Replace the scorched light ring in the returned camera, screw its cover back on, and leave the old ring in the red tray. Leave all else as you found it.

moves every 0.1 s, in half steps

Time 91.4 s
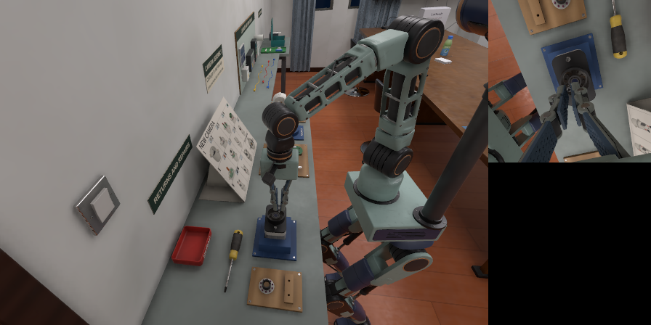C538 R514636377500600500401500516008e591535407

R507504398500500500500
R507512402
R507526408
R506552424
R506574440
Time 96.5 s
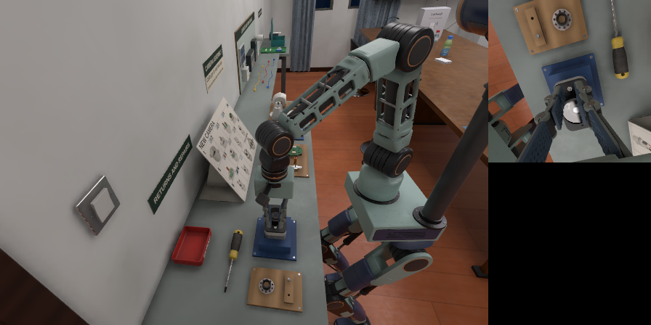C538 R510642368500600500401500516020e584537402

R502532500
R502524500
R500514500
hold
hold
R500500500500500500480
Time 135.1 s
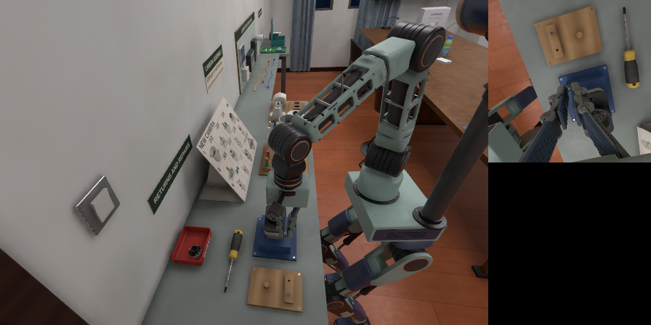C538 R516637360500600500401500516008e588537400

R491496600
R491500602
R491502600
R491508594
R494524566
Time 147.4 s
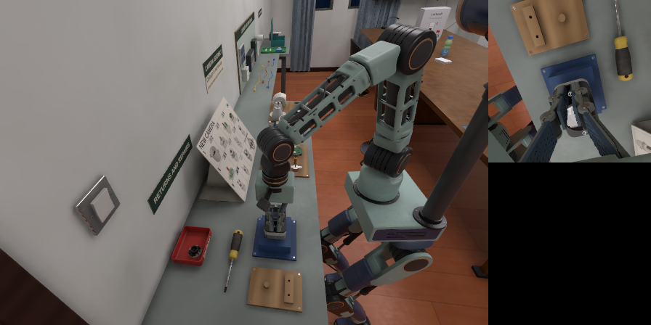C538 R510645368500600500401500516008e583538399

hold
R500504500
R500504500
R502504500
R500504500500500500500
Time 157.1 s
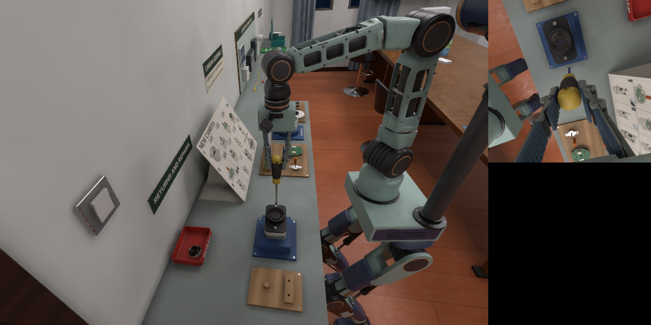C538 R514610401499600499401500515031e601534415

R502430510
R500448508
R500472506
hold
hold
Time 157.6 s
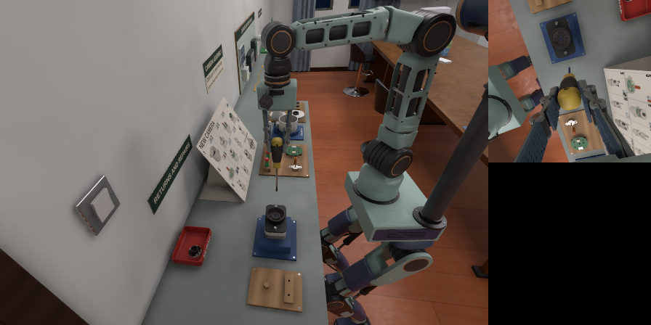C538 R515598403500600499401500516031e602534415

hold
hold
R498500496502472500500
R496500492502440500500
R496500488500418500500
R496498488498406500500
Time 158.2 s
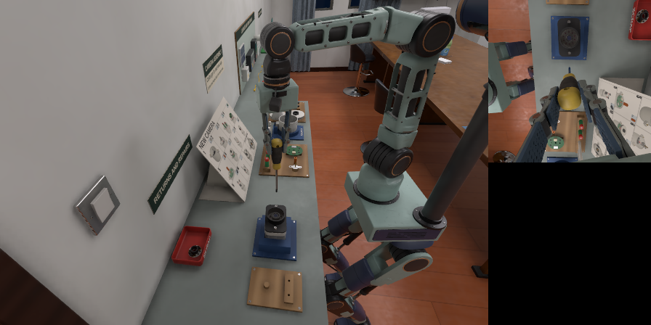C538 R514598401500600500402500478031e601534415

R496498488498398500500
R496500488500400500500
R496500488500400502500
R494500488500398502500
R496500488500400500500
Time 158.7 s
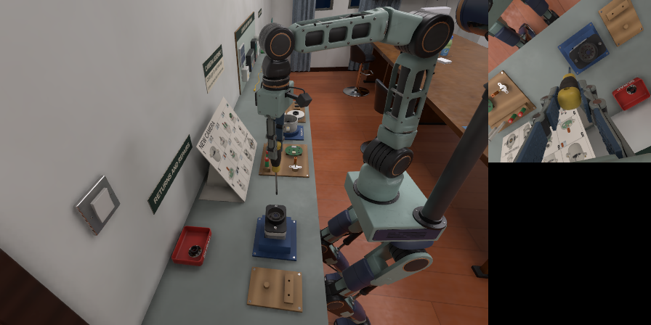C538 R513598398499600500461500408031e600534414

R496500488500398500500
R498498488498398500500
R500498488498398500500
R500500486500398500500
R500500486500398500500
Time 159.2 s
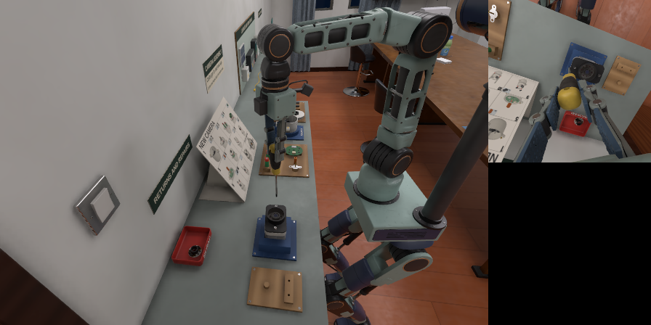C538 R513598394500600500553500415031e599534413

R500498488500400500500
R500498488498398500500
R500500488498398500500
R500500488500398500500
R500500490500398502500
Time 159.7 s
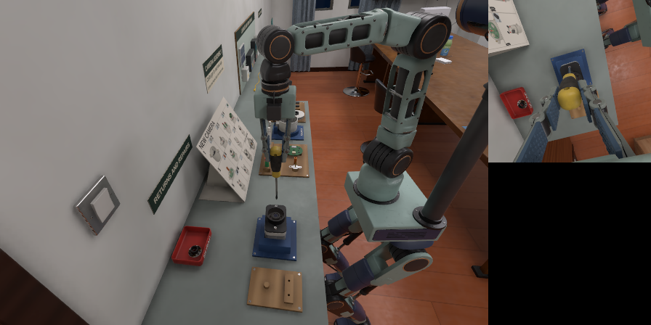C538 R513598391500600500600500493031e598534413

R500502492498398502500
R502508496498400500500
R502514500500404500500
R502514500500416500500
R504510500500440500500
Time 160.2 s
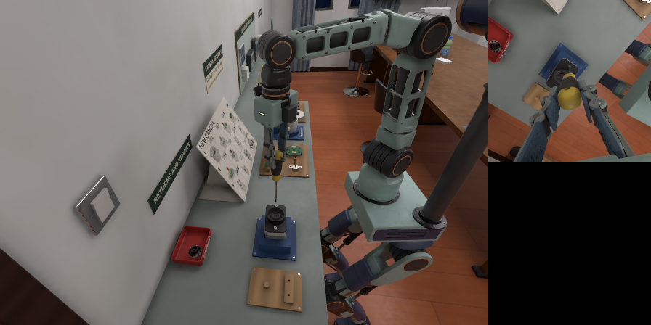C538 R513601390500600500568500573031e598534413

R502506500500468500500
R500500500500488500500
hold
hold
R500502500
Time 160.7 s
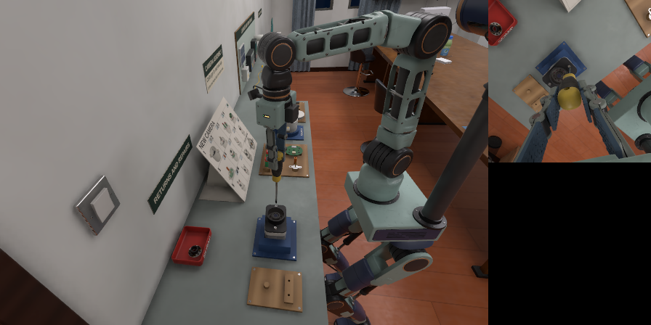C538 R513601390501600500556500583031e598534413

R500506500
R500508500
R500510500
R502510500
R502512500
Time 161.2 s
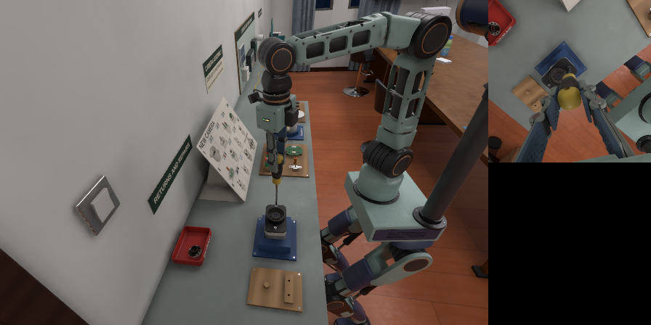C538 R514604390501600500556500583031e598534413

R500512500500500502500
R500510500
R500510500
R500500500
hold
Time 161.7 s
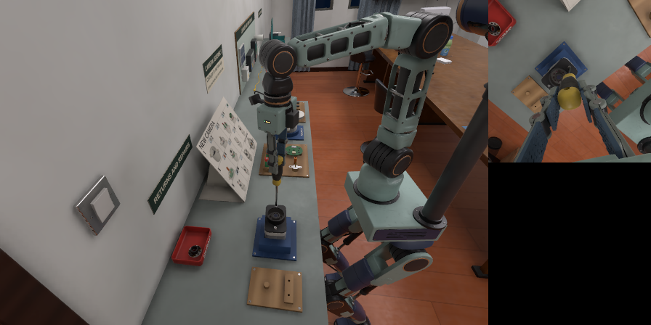C538 R514605390500600500556500583031e598534413

hold
hold
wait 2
R498504500
R498508500500508500500
R498510500500548500500
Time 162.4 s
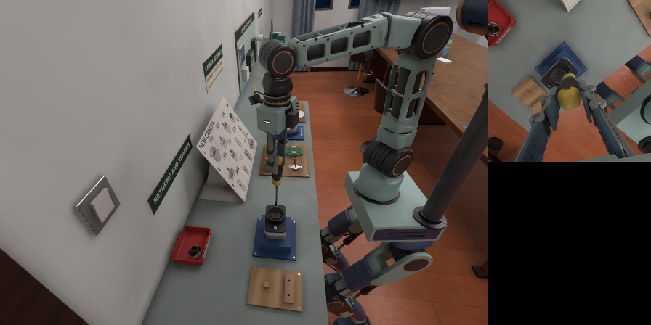C538 R514605390500600500558500581031e598534413

R496510498500590500500
R494510498500608500500
R494510498502612500500
R494510500502616500500
R494510500500614500500
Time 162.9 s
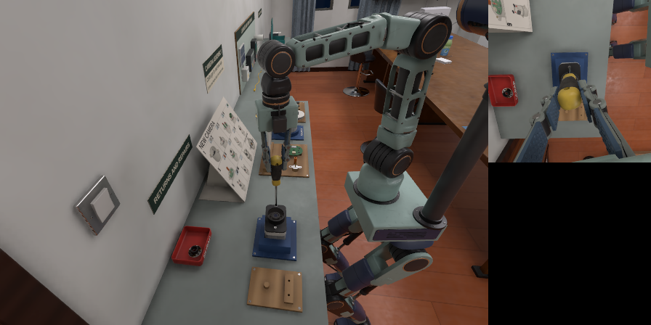C538 R513605390500600500600500499031e597534412

R494510502500614500500
R496510502502614500500
R496510502502618500500
R496510504500616500500
R498510504500614500500
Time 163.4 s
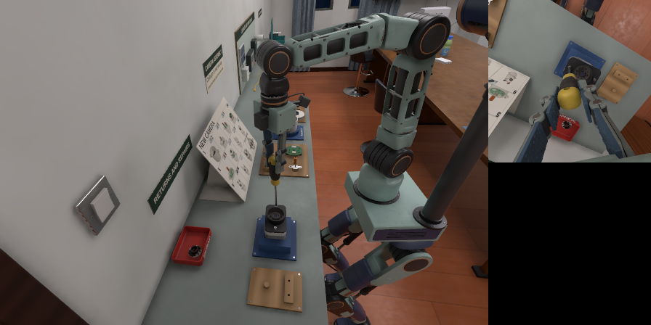C538 R512605390500600500548500412031e597534412

R498510504502618500500
R500510504502616500500
R500510504500616500500
R502510504500616500500
R502510502502618500500
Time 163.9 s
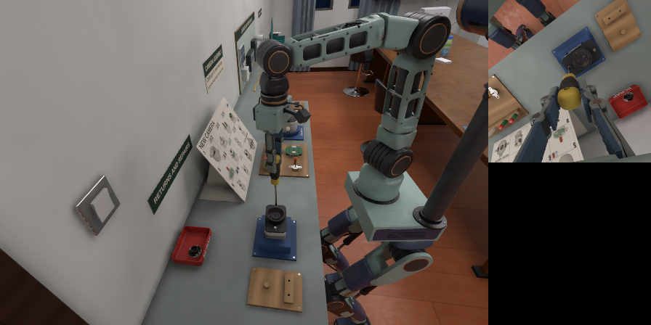C538 R512605392500600500445500416031e597534412

R502510502502614500500
R502510502502616500500
R502510500502614500500
R504510498502616500500
R504510498502616500500
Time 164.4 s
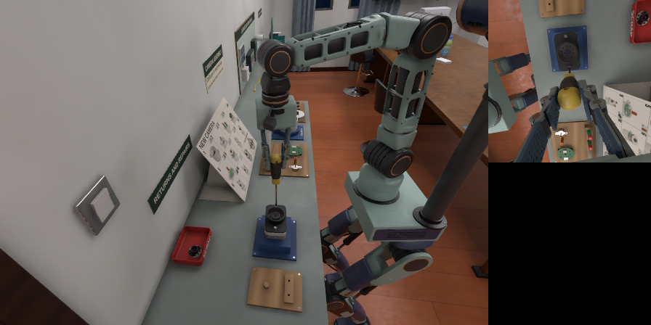C538 R513605392500600500400500508031e598534413

R502510498500606500500
R500510500500568500500
R500510500500526500500
hold
hold
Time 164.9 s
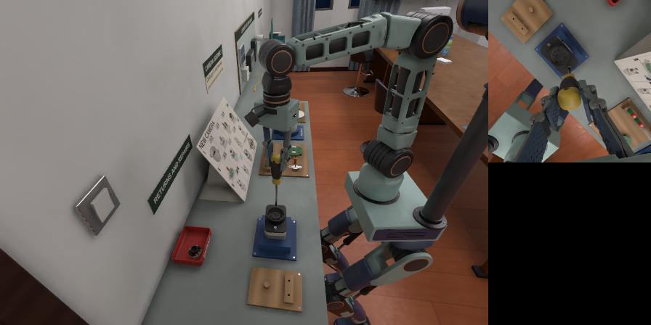C538 R514605392500600500417500556031e598534413

R498498500
R498486500500492500500
R498486500500452502500
R498492502500410502500
R496498500500392500500
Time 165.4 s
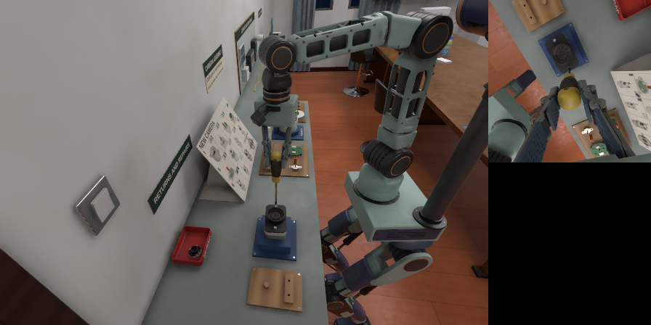C538 R513603392500600500403500525031e599534413

R494500500500386500500
R496500500498384500500
R496500500498386500500
R496500498500386500500
R496500496500386500500
